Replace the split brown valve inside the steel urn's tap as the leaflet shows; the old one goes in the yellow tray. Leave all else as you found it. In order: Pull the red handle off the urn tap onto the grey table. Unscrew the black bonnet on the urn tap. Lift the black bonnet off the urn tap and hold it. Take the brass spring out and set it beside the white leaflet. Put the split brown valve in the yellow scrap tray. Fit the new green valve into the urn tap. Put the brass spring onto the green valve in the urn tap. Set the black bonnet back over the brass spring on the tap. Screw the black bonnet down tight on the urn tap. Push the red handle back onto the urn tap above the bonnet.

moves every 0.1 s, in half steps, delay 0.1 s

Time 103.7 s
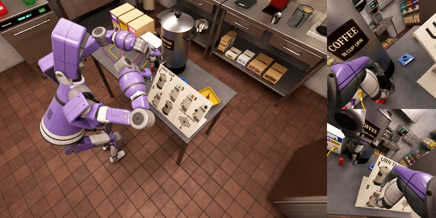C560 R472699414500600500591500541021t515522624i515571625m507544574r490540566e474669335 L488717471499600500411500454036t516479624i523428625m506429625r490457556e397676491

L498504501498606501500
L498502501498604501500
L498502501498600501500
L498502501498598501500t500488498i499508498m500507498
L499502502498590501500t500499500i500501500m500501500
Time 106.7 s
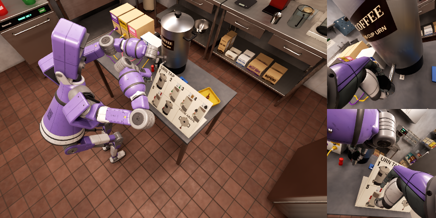C560 R471699414500600500591500541021t515522624i515571625m507544574r490540566e474668335 L487718471500600500484500401037t515480624i524428625m506428625r490460564e412675471

L500500500498616501500t501481496i499511498
Re500500500 L500500500498618501500t501480495i499512497m500509497r500500497e434516579
L499500498498618499500r500499497
L499500498499614498500
L500500500499610498500r500499497
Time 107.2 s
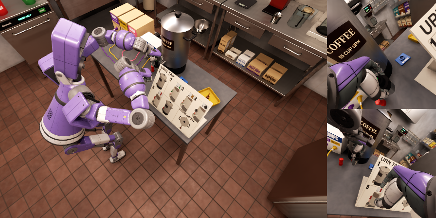C560 R471699414500600500591500541021t515522624i515571625m507544574r490540566e474668334 L487718471499600500407499463036t516479624i525428625m506428625r490459560e396677492

L500500500498602501500
L500500500498602501500
L500498500498602501500t501484497i498510498m500508498r500499499
L500498500498596501500t500494499i499504499m500503499r500499500
L500500500500582500500t500501500i500499500m500499500r500500501
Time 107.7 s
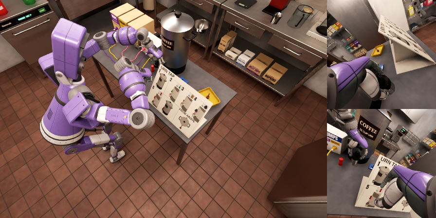C560 R472699414500600500591500541021t515522624i515571625m507544574r490540566e474668334 L488718471500600500416500554036t516479624i525428625m506428625r490458557e397686492

L499500498502528499500i500499500e518490478
L498500499502468499500t500502500i500498500m500498500
L497500503500424500500t500501500i500497500m500497500
L498500501500408500500t500504500i500495500m500495500r500501501
L501500498500402500500t500505500i500496500m500494500r500501504e460472533
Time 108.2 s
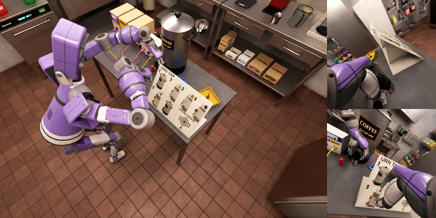C560 R471699414500600500591500541021t515522624i515571625m507544574r490540566e474668335 L487718471499600500419499559042t515482624i525425625m506425625r490458557e398685491

L501500498499398498500r500501506
L500500500499396498500t500502500i499498500m500498500r500501506e501482498
L500500500498390499500i499499500r500501504
L502500499498384501500m500501500r500500503
L502498499500382500500
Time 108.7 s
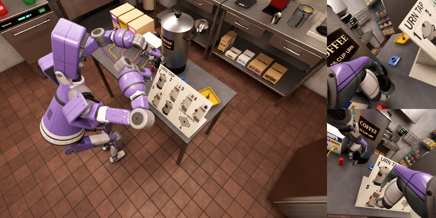C560 R471698414500600500591500541021t515522624i515571625m507544574r490540566e474668334 L487718471500600500404500471051t515486624i524420625m506419625r490460564e395680494

L501500498500380500500e568468421
L500500500501382502500
L500498500501386502500t500496500i500503500m500503500
L499502496501398502500t500495500i500505500m500505500
L499502496501418502500t500495500
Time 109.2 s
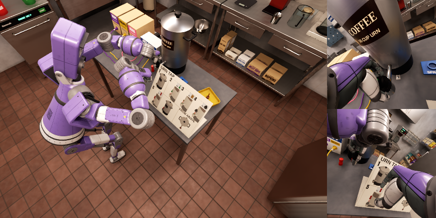C560 R471699414500600500591500541021t515522624i515571625m507544574r490540566e474668334 L488717471501600499479499402050t515486624i524421625m506421625r490460566e411675473

L497502497501450502500t500496500i500505500m500504500
Lt500501500i500504500m500504500
Li500501500m500504500
L500500500500506500500i500499500m500505500
L502500499500532500500t500499500i500501500m499500500e481492548
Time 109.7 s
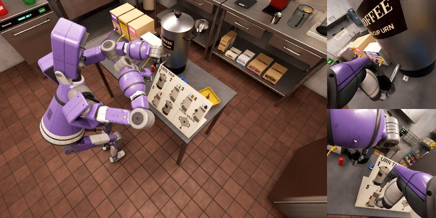C560 R471699414500600500591500541021t515522624i515571625m507544574r490540566e474668334 L487718471500600500517500401041t515483624i524426625m506427625r490460566e417676459

L502500499500566500500t500490499i500505499m500503499r500500499
L500502500498594501500t501482497i499509499m500507498r500500497
L500500500498610501500t501478495i499510498m500510497e435496610
L498500501498616501500t501482496i499508498m500509497r500500497
L498500501500616500500t501481496i499509498m500510497r500500497e433508583
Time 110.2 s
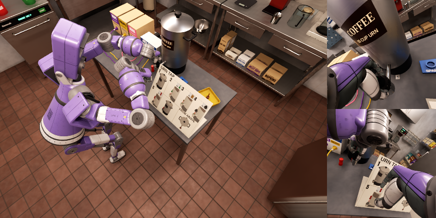C560 R471698414500600500591500541021t515522624i515571625m507544574r490540566e474668334 L488718471500600500456500410036t516480624i524428625m506428625r490459564e407675479

L500500500498618501500
L500500500498618501500r500500497
L500500500498612499500t500482496r500499497
L498500501498606499500
L500500500498604501500t499482496r500499497
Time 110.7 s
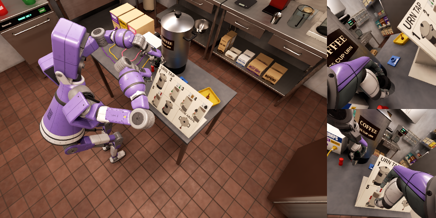C560 R472699414500600500591500541021t515522624i515571625m507544574r490540566e474668334 L487718471499600501400499493036t516479624i524428625m506428625r490459559e394681495

L500500500498604501500
L500500500498598499500t499490498i499505499m500506498r500500499
L500500500498590501500t500499500i500501500m500501500r500500501
L500500500500558500500t500501500i500499500m500499500r500500502
L500500500502498499500t500501500i500498500m500498500e495492506
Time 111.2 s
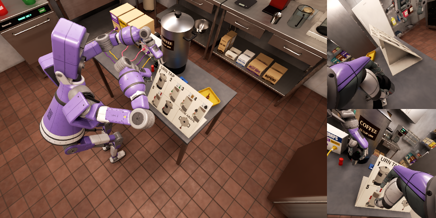C560 R471699414500600500591500541021t515522624i515571625m507544574r490540566e474668335 L487718471500600499431500572037t516480624i524427625m506427625r490458557e402686487

L498500501502444499500t500501500m500498500
L496500501500412500500t500501500i500497500m500497500
L500500500500402500500t500505500i500494500m500494500r500501502
L501500498500400500500i500494500r500501505
L501500498499398498500t499503500i500496500m500497500r500501505e493480504
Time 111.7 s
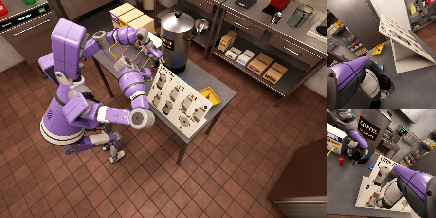C560 R471698414500600500591500541021t515522624i515571625m507544574r490540566e474668335 L487718471499600501407499535044t516483624i524423625m506423625r490458559e395684494

L499500498499394498500t499501500i500499500r500501505
L500500500498388499500i500501500
L502502499498384501500
L504498499500380500500r500500501e563474431
L502500499502380501500e569474412
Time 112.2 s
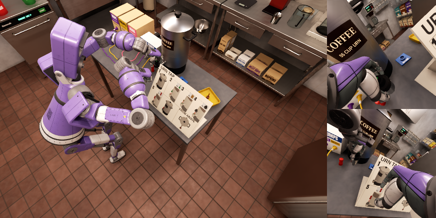C560 R471699414500600500591500541021t515522624i515571625m507544574r490540566e474668334 L487718471500600499418499443051t515486624i524420625m506420625r490460565e399678490

L500498500502382501500t500499500m500501500
L499496498500390500500t500495500i500505500m500505500
L498502499501406502500
L498502499501434502500t500495500i500505500m500505500
L497502497501468502500t500501500i500505500m500505500
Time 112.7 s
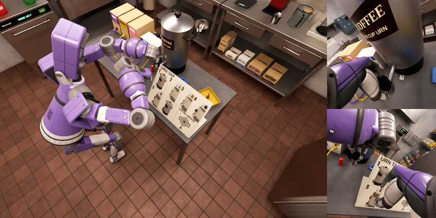C560 R472699414500600500591500541021t515522624i515571625m507544574r490540566e474668335 L488718471500600500503500400044t515483624i524424625m506424625r490460566e415676465

Li500505500m500505500
L500500500500500500500t500502500i500505500m500501500
Lt500492499i499502500m500503499
L501500498500518500500t501483498i499505499m500506498r500500497
L500500500500550500500t501482497i499506499m500507498e471488571
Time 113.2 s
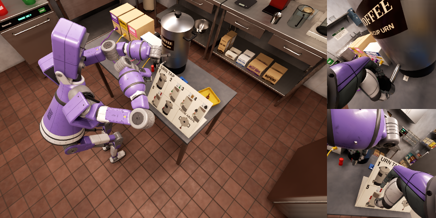C560 R471699414500600500591500541021t515522624i515571625m507544574r490540566e474668335 L487718471500600500517500402040t515483624i524428626m506427626r490460566e418677459

L501500502500582500500t501486497i499508498m500508497
L501502502498602501500t501483497i499511498m500511497r500500497
L500502500498612501500t501481496m500511497e433500602
L500500500498616501500t501478495i499512498m500512497r500500497
L499500498498620501500i499511497r500499497
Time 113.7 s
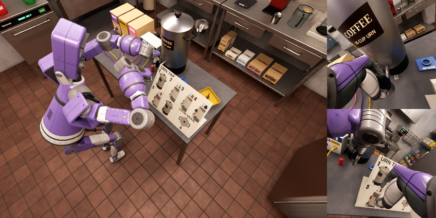C560 R471699414500600500591500541021t515522624i515571625m507544574r490540566e474668334 L488718471500600500448500415036t515480624i524429625m506428625r490460561e406675481

L498502499498618499500e443524561
L498502501498616499500r500499497
L498500501499608498500
L500500500499604498500
L500500500498600501500t501479495r500499499
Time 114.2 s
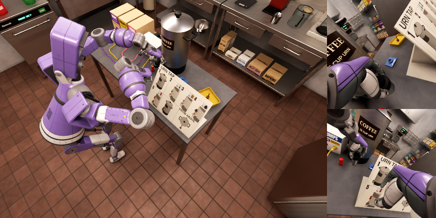C560 R472699414500600500591500541021t515522624i515571625m507544574r490540566e474667334 L487718471500600501400500503036t515479624i524428625m506428626r490459557e393681495

L500500500498602501500t501483496i499509498m500510497
L500500500498592501500t500493499i500503500m500504499
L500500500500582500500t500501500i500499500m500499500r500501501
L500500500500530500500t500501500i500499500
L500500500502468499500t500501500i500498500m500498500
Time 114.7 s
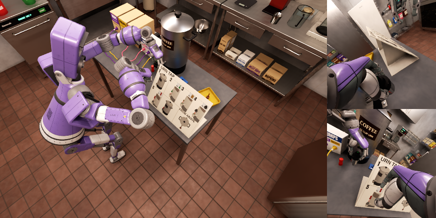C560 R472699414500600500591500541021t515522624i515571625m507544574r490540566e474667334 L488718471500600500436500577038t515480625i524427626m506427626r490458556e404685485

L499502502502424499500t500501500i500497500m500497500e442504564
L498502501500406500500t500504500i500494500m500494500r500500501
L498500499500398500500t500505500i499494500m500494500r500501504
L499496498499396498500r500501506e480480517
L499500498499396498500i500499500r500501506
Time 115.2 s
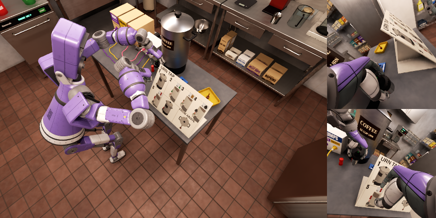C560 R471699414500600500591500541021t515522624i515571625m507544574r490540566e474668334 L487718471499600501404499527048t515485625i524422625m506421626r490459558e394683495

L502500499498390499500m500500499r500500505
L502500499500384500500
L502500499500380500500
L502500499500382500500e565476424
L502500499500380500500t500499500
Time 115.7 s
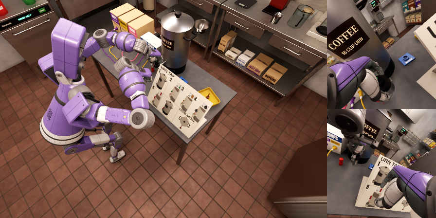C560 R471699414500600500591500541021t515522624i515571625m507544574r490540566e474668335 L487718471500600499424500435051t515487625i524420625m506420625r490460566e400678488

L500498500501384502500t500496500i500504500m500503500
L499500498501400502500t500495500i500505500m500505500
L498502499501418502500t500495500i500505500
L498502499501450502500t500495500i500505500m500504500
Li500505500m500504501
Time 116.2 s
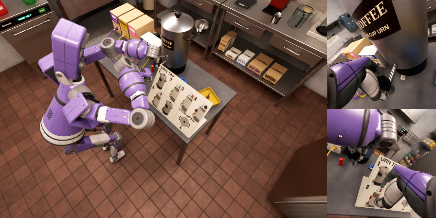C560 R472699414500600500591500541021t515522624i515571625m507544574r490540566e474668335 L488718471501600500509500400043t515483625i524425625m506424625r490460566e416677463

Lt500501500i500505500m500504501
L500500500500506500500i499500500m500505500
L499500498500532500500t500494499i499503499m500502499e480490550
L499500498500566500500t501485497i499506499m500504498r500500498
L500500500500594500500t501479496i499511498m500509497r500500497
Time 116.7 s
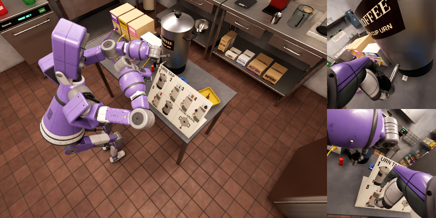C560 R472699414500600500591500541021t515522624i515571625m507544574r490540566e474668335 L488718471500600500508500400039t515482625i524427626m506428626r490460566e416677463

L500500500498608501500
L500500500498614501500t501479495i499511497m500510497r500500497e429504597
L500500500498616501500t501478495i498512497r500500497
L498500501500618500500
L498500501499616498500r500499497e447526554
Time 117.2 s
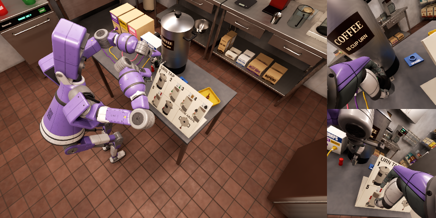C560 R471698414500600500591500541021t515522624i515571625m507544574r490540566e474668335 L487718471499600500423499436036t516479624i524428625m506428625r490460561e400677488

L500500500498610499500
L500500500498606501500
L501500502498604501500m500511496r500499498
L501500502498602499500
L500500500498596499500t500488498i499507499m500506499
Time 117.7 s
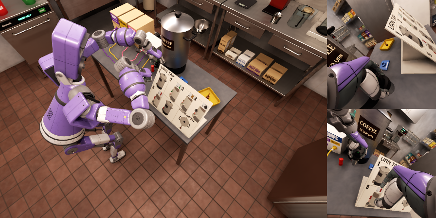C560 R472699414500600500591500541021t515522624i515571625m507544574r490540566e474668335 L487718471499600501405499530036t516479624i524428625m506428625r490459558e394685494

L500500500500588500500t500499500i500501500m500501500r500501501
L500500500500560500500t500501500i500499500m500499500
L500500500500500500500t500501500i500499500m500498500e496496501
L500500500502444499500t500501500i500498500m500497500e454504547
L498500501502414499500t500501500i500497500m500497500
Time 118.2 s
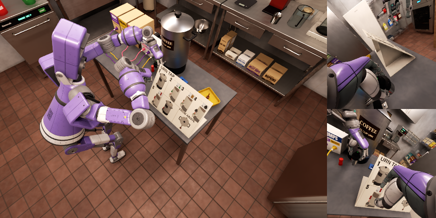C560 R472699414500600500591500541021t515522624i515571625m507544574r490540566e474668335 L488718471499600500434500575040t516482625i524427626m506427625r490459558e403685486

L498500501499402498500t499505500i500493500m500494500r500500503
L500500500499398498500m500496500r500500505
L501500498498398499500i500496500r500501506
L501500498498394501500i500500499e513482488
L502500499498386501500i500501500r500500503
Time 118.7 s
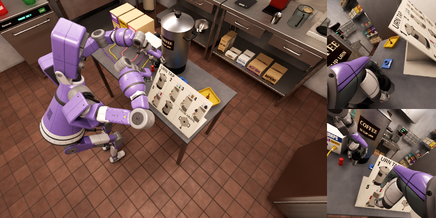C560 R471699414500600500591500541021t515522624i515571625m507544574r490540566e474668334 L487718471500600500400500500051t515486625i524419626m506420626r490460563e393682495

L502500499500380500500
L502496499502382499500e559466432
L499500498500382500500
L500498500500384500500t500499500i500501500m500501500
L499502498501392502500t500495500i500505500m500505500e564494393
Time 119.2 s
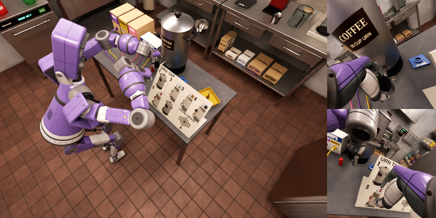C560 R471698414500600500591500541021t515522624i515571625m507544574r490540566e474668335 L488718471501600499450500414051t515486625i524420626m506420626r490460566e406677481

L499500498501406502500
L499500498501434502500t500495500i500506500m500505500
L497502497501470502500t500499500i500506500m500505500
Lt500501500i500506500m501505500
L500500500500500500500t500499499i500502499m500501499
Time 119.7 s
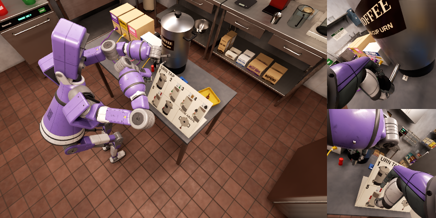C560 R472699414500600500591500541021t515522624i515571625m507544574r490540566e474668335 L487718471500600500517500401040t515482625i524427626m506426626r490460566e418677459

Lt500489498i499504499m500503499r500500499
Lt501480496i499507498m500506498r500500497
L500500500500518500500t502477495i498511498m500510497
L500500500500550500500r500500497
L501500502500582500500i499513497m500511496r500500497
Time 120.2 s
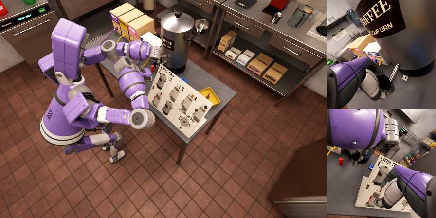C560 R472699414500600500591500541021t515522624i515571625m507544574r490540566e474668335 L488718471500600500513500401037t515479624i524428625m506427625r490459563e417677461

L501500502498602501500e437498609
L498500501498612501500i499512497r500499497
L498500501500618500500e430506592
L500500500500618500500m499510497r500499497
L500500500498616501500
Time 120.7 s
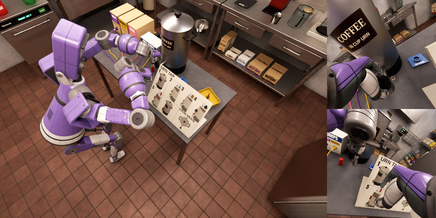C560 R472698414500600500591500541021t515522624i515571625m507544574r490540566e474668335 L487718471500600500430500429036t516480624i524429625m506428625r490459559e402677486

L500500500498616501500e455530543
L500500500498610499500t500479495r500499498
L500500500498602499500
L500500500498602501500
L501500502500602500500t501483496i499510498m500508497
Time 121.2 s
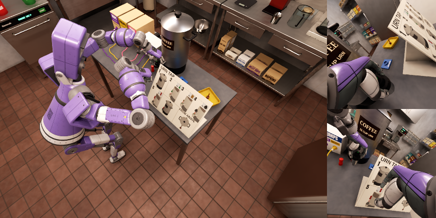C560 R472699414500600500591500541021t515522624i515571625m507544574r490540566e474668335 L487718471500600500402499520036t515479624i524428625m505428625r490458556e394684495

L501500502499594498500t500494499i500504499m500503499
L500500500499578498500t500501500i500499500m500499500r500500501
L500500500500530500500i500499500m500499500
L500500500500468500500t500502500i500498500m500498500e471500530
L499500502502424499500t500501500i500497500m500497500
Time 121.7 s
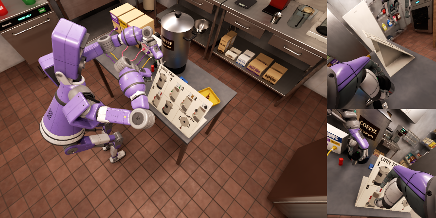C560 R472699414500600500591500541021t515522624i515571625m507544574r490540566e474668335 L488718471500600499437500578040t516482624i524427625m505427625r490457556e404686485

L498500501502406499500t500504500i500494500m500495500r500501501
L499500498500400500500i499494500m500495500r500502504
L499500498498400501500r500501505
L499500498498396499500i500498500m501498500r500501506e503486497
L500500500499390498500r500501505
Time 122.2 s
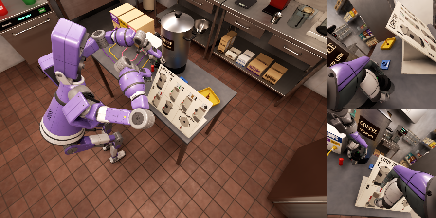C560 R471699414500600500591500541021t515522624i515571625m507544574r490540566e474668334 L487719471499600500400499509050t515486624i524420625m506421625r490459560e393683495

L502500499500384500500i500501500r500501504
L502500499500382500500e557470441
L502500499500384500500
L502498499500380500500e573478405
L499498498501384502500t500497500i500503500m500503500
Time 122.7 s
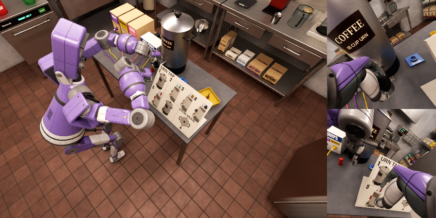C560 R471699414500600500591500541021t515522624i515571625m507544574r490540566e474668335 L487719471500600499440500420051t515486624i524420625m506420625r490460565e404678484

L499500498501398502500t500495500i500505500m500505500
L497502497501416502500i500505500
L497502497501452502500t500496500i500505500m500505500
Lt500501500i500505500m500505500
Li500505500m500505500
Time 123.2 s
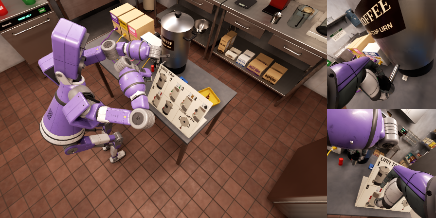C560 R472699414500600500591500541021t515522624i515571625m507544574r490540566e474668335 L488718471500600500516500401041t515482624i524426625m506425625r490460566e417678460

L500500500500506500500t500496500i500502500m500501500
L500500500500534500500t501487498i499505499m500504498r500500498
L500500500500566500500t501479496i499509498m499508497r500500497e462492587
L500502500500594500500t501479495i499511497m499510496
L500500500498610501500t501479495i499513497m500511497r500500497
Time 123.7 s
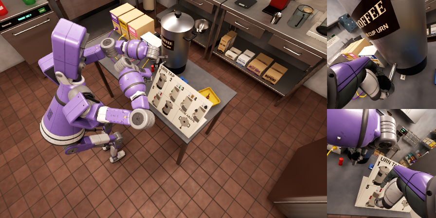C560 R472699414500600500591500541021t515522624i515571625m507544574r490540566e474668334 L488718471500600500494500400037t516480624i524428626m506428625r490460564e414677468

L500500500498616501500t501479495r500500497e433506596
L500500500498618501500
L500500500500620500500r500499497
L498500501500616500500e451524551
L498500501498610499500
